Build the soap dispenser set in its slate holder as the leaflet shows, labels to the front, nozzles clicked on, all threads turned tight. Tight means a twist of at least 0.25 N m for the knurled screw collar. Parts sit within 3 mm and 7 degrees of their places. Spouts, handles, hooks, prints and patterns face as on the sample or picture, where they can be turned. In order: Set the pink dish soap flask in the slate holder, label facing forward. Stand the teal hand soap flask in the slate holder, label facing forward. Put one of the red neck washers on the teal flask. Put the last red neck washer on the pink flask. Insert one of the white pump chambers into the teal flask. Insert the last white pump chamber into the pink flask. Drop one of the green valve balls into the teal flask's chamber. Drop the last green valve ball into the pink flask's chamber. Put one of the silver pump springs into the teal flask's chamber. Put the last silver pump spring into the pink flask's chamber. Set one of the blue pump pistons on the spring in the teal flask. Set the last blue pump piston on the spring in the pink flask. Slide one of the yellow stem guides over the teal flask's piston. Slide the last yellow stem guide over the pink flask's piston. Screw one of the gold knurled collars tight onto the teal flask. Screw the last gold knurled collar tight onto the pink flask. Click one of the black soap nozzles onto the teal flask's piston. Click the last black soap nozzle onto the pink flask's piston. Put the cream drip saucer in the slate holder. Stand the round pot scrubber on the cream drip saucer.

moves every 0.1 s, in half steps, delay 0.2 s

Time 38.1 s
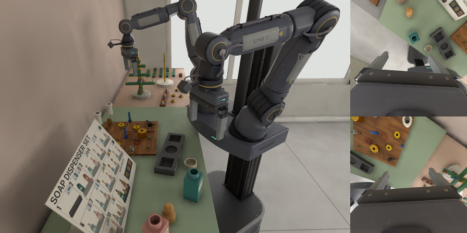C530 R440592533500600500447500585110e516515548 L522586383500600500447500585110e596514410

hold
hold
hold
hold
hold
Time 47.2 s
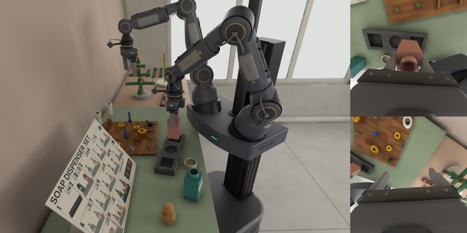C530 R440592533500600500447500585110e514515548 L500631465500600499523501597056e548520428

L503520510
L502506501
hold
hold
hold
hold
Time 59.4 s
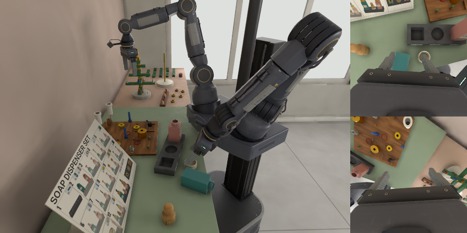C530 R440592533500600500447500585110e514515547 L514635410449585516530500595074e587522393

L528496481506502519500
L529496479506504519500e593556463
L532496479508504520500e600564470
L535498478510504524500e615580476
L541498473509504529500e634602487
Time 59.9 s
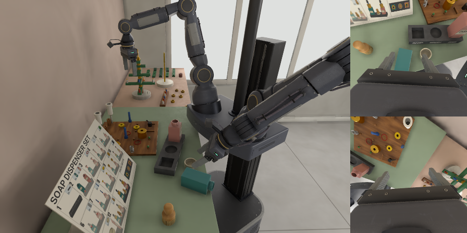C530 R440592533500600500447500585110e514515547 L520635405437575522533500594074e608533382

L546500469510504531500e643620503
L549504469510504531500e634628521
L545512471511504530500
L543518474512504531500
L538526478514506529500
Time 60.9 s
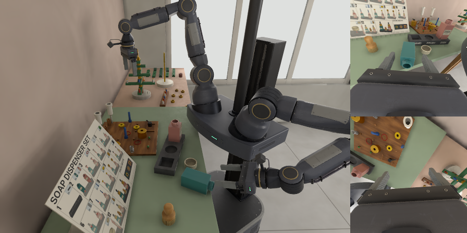C530 R440592532500600500447500585110e514515547 L539642393413530539541500591074e658593390

L500554503506502512500
L498542503
L498524503
hold
L500500500
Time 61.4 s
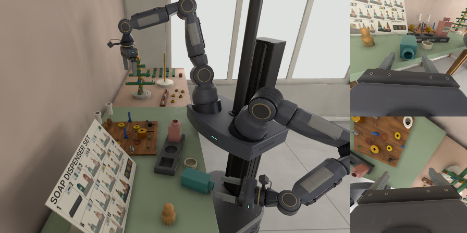C530 R440592532500600500447500585110e514515547 L540657392411513543543500590074e658615394

hold
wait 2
L488500506
L474502513
L459504520
L455506522
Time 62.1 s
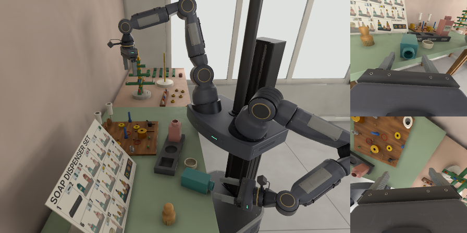C530 R440592533500600500447500585110e514515547 L538657392411514543543500590074e657615393

L454508524
L459506520
L467504516
L479502512
L490500507
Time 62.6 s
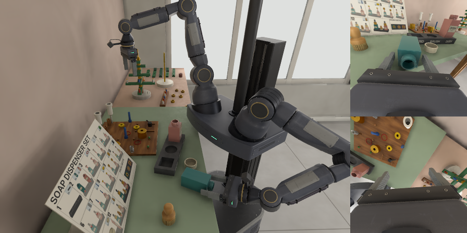C530 R440592532500600500447500585110e514515547 L528659397411514543543500590074e651621388

hold
hold
L503500500500500500471
hold
hold
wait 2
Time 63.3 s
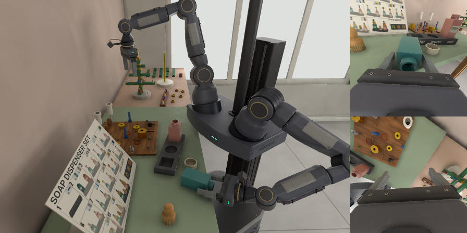C530 R440592533500600500447500585110e514515547 L525659399411514543543500590074e649622387

hold
hold
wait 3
L499482502
L499464502498500499500
L500444503496500495500
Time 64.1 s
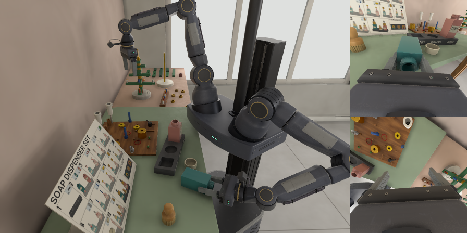C530 R440592532500600500447500585110e514515547 L525659399411514543543500590056e649622387

L502436501494500491500
L500440500493498483500
L499452502488496475500
L497458505486494471500
L493460507488496472500
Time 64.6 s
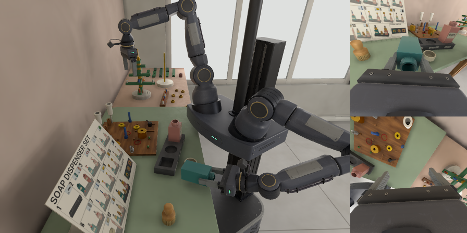C530 R440592532500600500447500585110e514515547 L525647399412523542543500590056e650607381

L491460509488496472500
L489462509488496472500
L486464512486496471500
L482466515488496469500
L480472518489496470500
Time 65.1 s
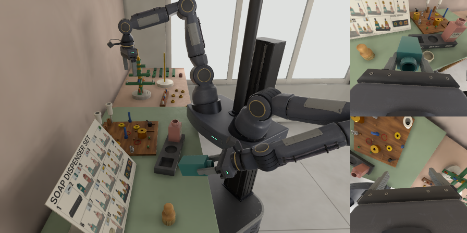C530 R440592532500600500447500585110e514515547 L523637400420550533539500592056e637569373

L478474521489494470500
L478480521490496473500
L478484521490496476500
L479488519492498477500
L479488519492496480500
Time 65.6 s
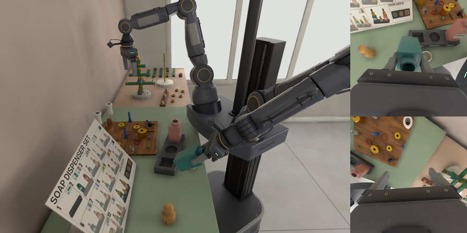C530 R440592533500600500447500585110e514515547 L517631405437574523534500594056e611533383

L480492518493498483500
L479494519494498481500e443476533
L476496520492498477500e440482529
L475496522491496474500e439488528
L473496525491494471500e434492527
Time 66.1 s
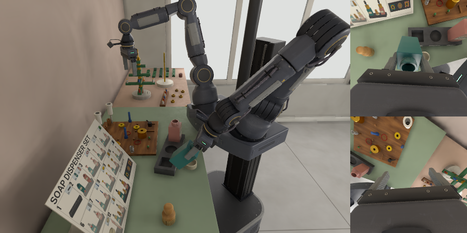C530 R440592533500600500447500585110e514515547 L512629409452586516532500595056e592520396

L470496528492494470500e427496524
L468498529492494470500e423502519
L470498528491496471500e425510516
L472498529490496469500
L473498528492496470500
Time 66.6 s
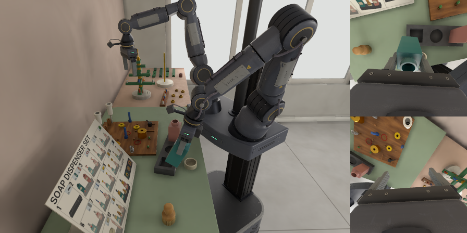C530 R440592533500600500447500585110e514515547 L504629415476597507527500596056e575518402

L472500526493494468500
L472504526494494471500
L466514530494496474500
L465524532497498480500
L474532523498498489500
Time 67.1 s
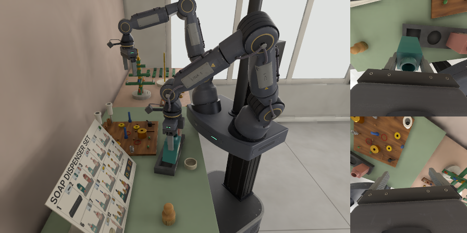C530 R440592533500600500447500585110e514515548 L497630422504600499523500597056e554523407

L489532512
L498520503
hold
hold
hold
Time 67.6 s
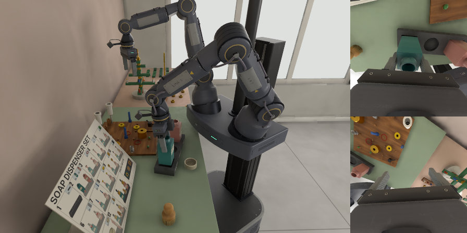C530 R439592533500600500447500585110e514515548 L491637427514599497521500598056e541530410

hold
hold
L504498498
hold
hold
L503496500
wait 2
L503500500
L503504500
L503506500
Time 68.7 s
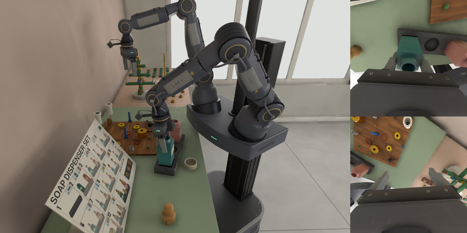C530 R440592533500600500447500585110e514515548 L491637427513599497521500598056e541530410

L503506500
L503508500
L503508500
L503508500
L503506500
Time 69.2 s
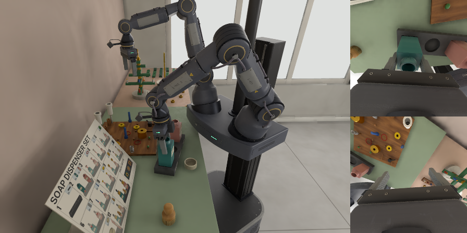C530 R440592533500600500447500585110e514515548 L491639427513599497521500598056e540530410

L502506501
L500506500
L501508498
L503508500
L504508501
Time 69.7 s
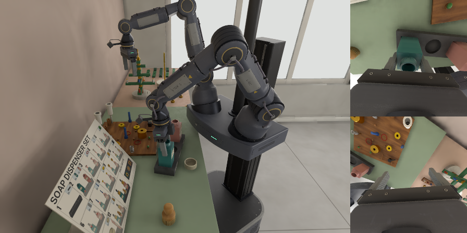C530 R440592533500600500447500585110e514515548 L491642427513599497521500598056e539532410

L502508501500500500510
L503506500500500500509
hold
L501500498
hold
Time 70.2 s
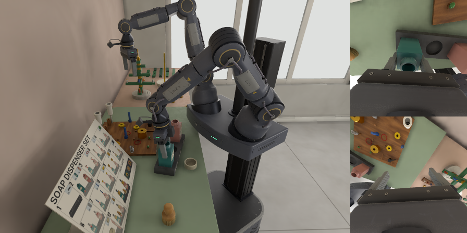C530 R440592533500600500447500585110e514515548 L491644427514599497521500598056e538533410

hold
hold
hold
R503486492 L503478500
R502482480500498500500 L503454500
R500502461500494500500 L504426498
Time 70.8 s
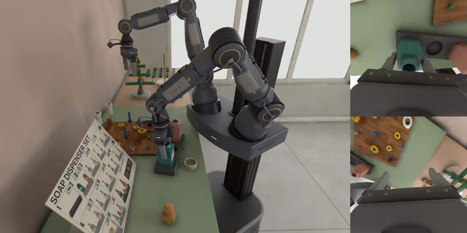C530 R440592533500600500447500585110e514515548 L491645427514599497521500598065e537533410

R498536444500492500460 L510408493
R497564434500490500460 L523404475500500503500
R498578430500488500460 L541412456501500506500
R500584431499486502460 L557426437501500506500
R498586433499486502460 L565436429501500506500
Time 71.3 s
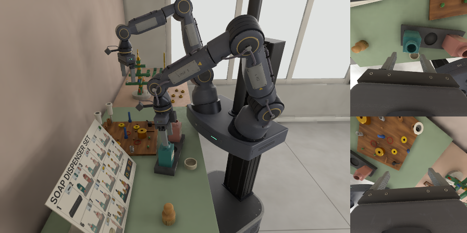C530 R438600520501600500442500581099e510516546 L494624423512599497521500598065e549525409

R498586437499486502500 L566446424501500506500
R498588440500486500500 L567452422501500506500
R498592440500486500500 L570456422501500506500
R498592444499486502500 L571458420501500506500
R498592447499486502500 L571462420501500506500
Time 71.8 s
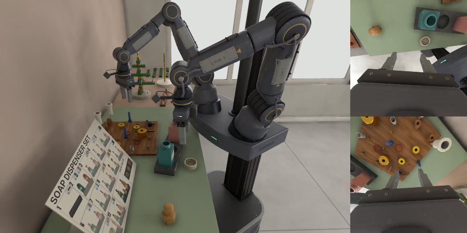C530 R437623503501600500432500573051e494521540 L510609404506600498521500598065e575517406

R497594452499488502500 L571464420501500506500
R498592457499488502500 L569468424501500506500
R500586466500488500500 L564474427
R499566480 L548484446500500503500
R500546490 L533492464
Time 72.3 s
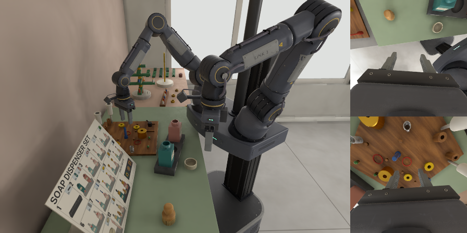C530 R436646492500600500424500565051e478532529 L526600385501600500521500598065e595514409

R501520498499500502500 L519498484
R502506501
hold
hold
hold
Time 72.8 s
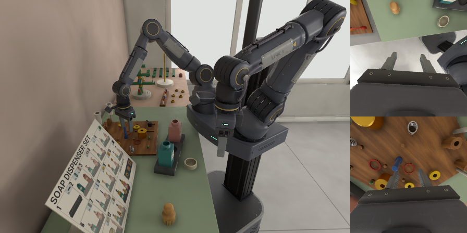C530 R436656488500600500422500563051e472538524 L533598377499600500521500598065e600514411

hold
R502496501 L500498503
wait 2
R504498501
hold
R502498501
R499506502
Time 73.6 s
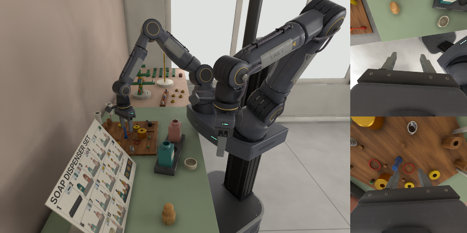C530 R436656489500600500422500563051e472537524 L533598377500600500521500598065e599514411

R499520502
R499530502
R500530500
R500520500
hold
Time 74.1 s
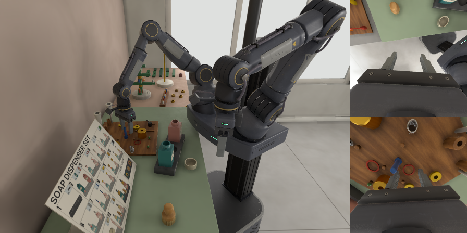C530 R436659489500600500422500563051e470539523 L533598377500600500521500598065e599514411

R502500501
R502498501502500501479
R502500501
hold
hold
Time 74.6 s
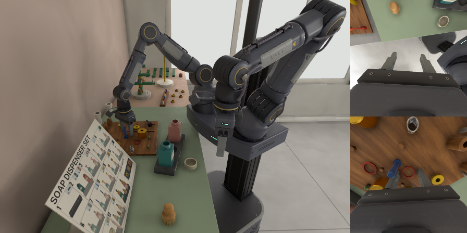C530 R436662489500600500422500563051e469541522 L533598377500600500521500598065e599514411

hold
hold
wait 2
R503480500
R506460499499502502500
R520436497499510502500
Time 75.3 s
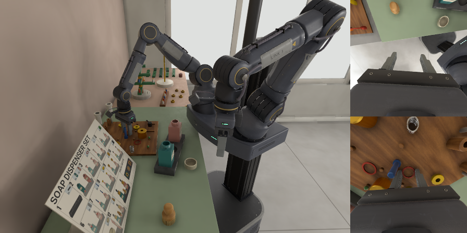C530 R436663489500600501422499563035e469541522 L533598377500600500521500598065e599514411

R536420494498522499500 L502500501
R555414485498530499500
R569422475501532498500e561448511
R579432468501534498500e558454504 L502498501
R583440463500534500500e554460499
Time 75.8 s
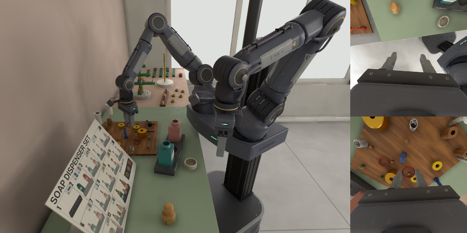C530 R442646487499600499431500573035e480530525 L533598377500600500521500598065e599514411

R585448452500536500500
R585454445500536500500
R581460437498536499500
R576464434498534499500
R572470426500534497500
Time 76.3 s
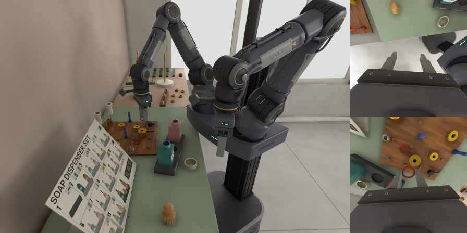C530 R463631475499600500457499590035e494519524 L533598377500600500521500598065e599514411

R567474420501534498500
R562478412500536500500
R556482407497536500500
R548490404498536499500
R539498403498534499500
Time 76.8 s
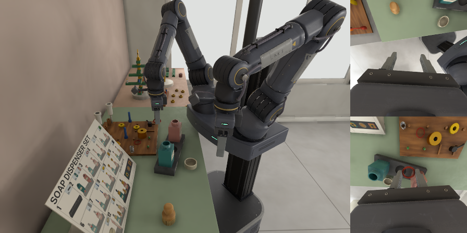C530 R480624458500600501484499599035e500517514 L533598377500600500521500598065e599514411

R530512409500530500500
R522524417499526502500
R512532445499518502500
R505530472
R500520493
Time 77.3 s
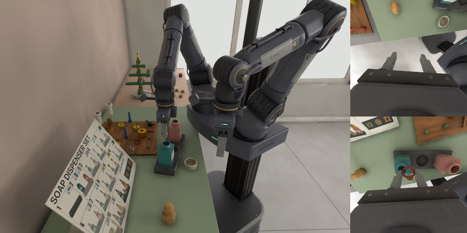C530 R490625431500600501516499599035e502522494 L533598377500600500521500598065e599514411

hold
hold
R500498503
hold
hold
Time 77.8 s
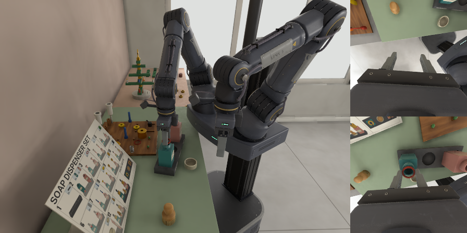C530 R491630427499600500519500598035e502524489 L533598377500600500521500598065e599514411

hold
R499500504
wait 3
R500506500
R500514500498500499510
R499514502
R500506503500500500500
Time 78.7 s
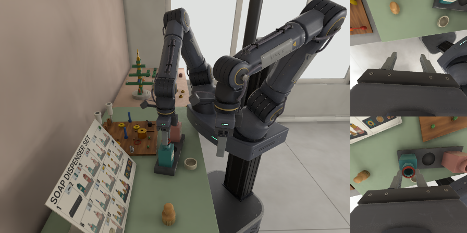C530 R491630427499600500519500598035e502524488 L533598377500600500521500598065e599514411

hold
hold
hold
R499480504
R492464511500504500500
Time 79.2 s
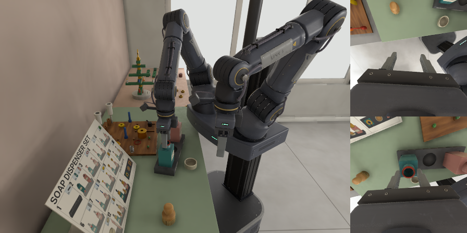C530 R491632427500600500519500598045e501525487 L533598377500600500521500598065e599514411

R474462530500516500500
R452474554500530500506
R439494569500542500500
R433514578500552500500e480494542
R429532580500556500500e477502533
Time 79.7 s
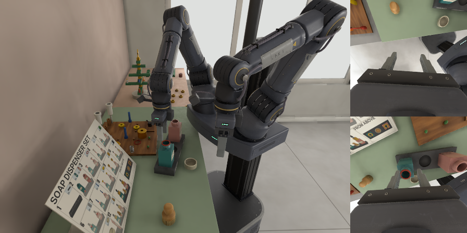C530 R485626433500600500530500595045e502521494 L533598377500600500521500598065e599514411

R430540578500558500500
R434546573500556500500
R436548570500556500500
R439556569500556500500
R441564566499556502500
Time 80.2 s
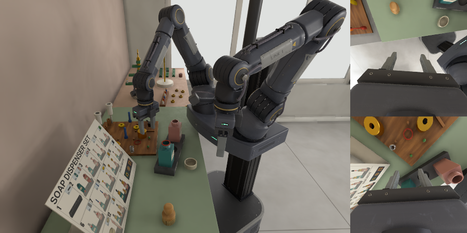C530 R469632450500600500568500573051e496522502 L533598377500600500521500598065e599514411

R451570556499548502500
R462570544500538500500
R478560528500522500500
R490542515
R499520504499502502500
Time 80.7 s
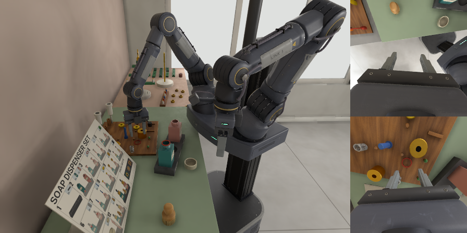C530 R454651467500600500595500532051e487529499 L533598377500600500521500598065e599514411

hold
hold
hold
hold
hold
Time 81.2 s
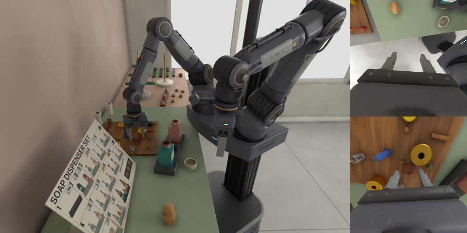C530 R452656469500600499596500528051e484532497 L533598377500600500521500598065e599514411

hold
hold
R500500500
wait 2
R502498501
R503506500
R504518498
R503528500
R502526501
R502518501
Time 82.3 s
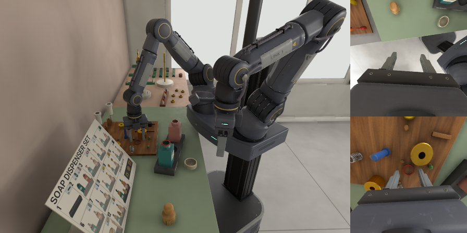C530 R453659468500600500596500528051e483533496 L533598377500600500521500598065e599514411

R502508501
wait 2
R500498500500500500480
R500500500
hold
R500500503
